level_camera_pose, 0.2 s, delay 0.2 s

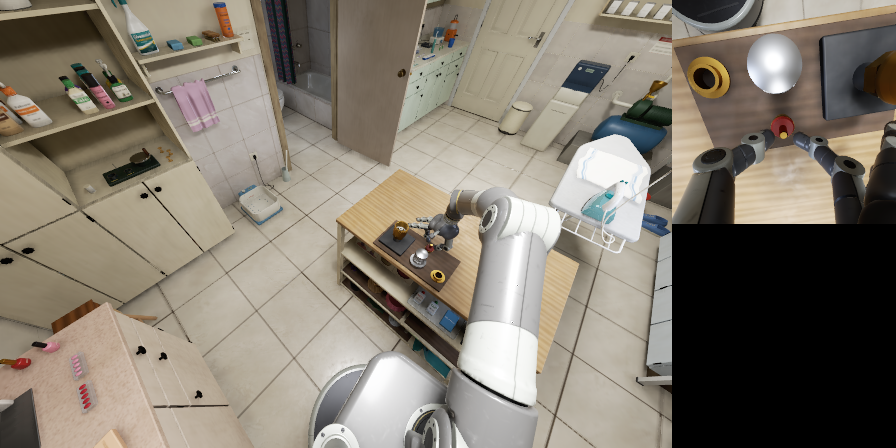R 439 858 570, -3 100 5, -56 -6 83, 23, tips 0 -24 176, 30 125 157, 0 22 178, -30 125 157. Base. Camera 941, 0 78 62, 100 0 0
R610715393497600505444494583023t500500500i500500500m500500500r500500500 B500500500

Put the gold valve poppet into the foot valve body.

R610718393497600505444494583023
